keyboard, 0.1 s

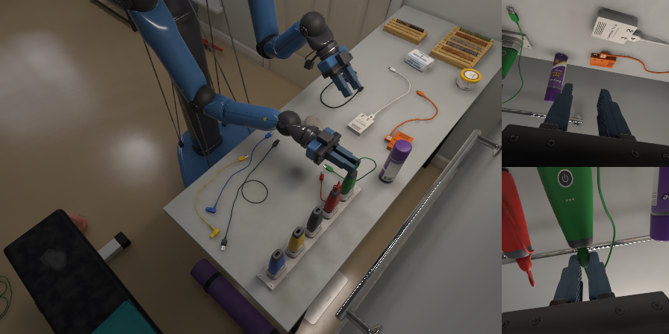R 239 743 498, 72 0 -69, 69 1 72, 14. L 277 727 769, 55 65 -53, 69 0 72, 36. Camera 900, -4 83 56, 100 4 0

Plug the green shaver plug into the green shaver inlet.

R> f2 x14
